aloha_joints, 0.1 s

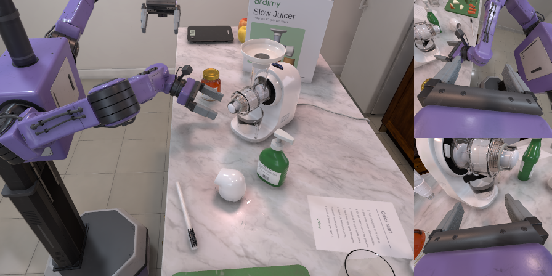R joints 115 11 64 102 11 109 80, 598 -39 1107, 87 -30 -38, -33 -94 0, 94. L joints 152 58 49 101 19 -86 140, 433 142 1298, -11 -85 -52, -99 10 4, 94. Torso joints 782. Camera 474 -838 1698, 9 73 -67, 99 -11 1
[2.645, 1.011, 0.849, 1.760, 0.334, -1.505, 2.444, 1.00, 2.014, 0.198, 1.116, 1.782, 0.196, 1.894, 1.405, 1.00, 0.782]

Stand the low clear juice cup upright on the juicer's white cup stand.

[2.645, 1.010, 0.849, 1.759, 0.333, -1.504, 2.444, 1.00, 2.068, 0.186, 1.140, 1.830, 0.229, 1.956, 1.387, 1.00, 0.782]
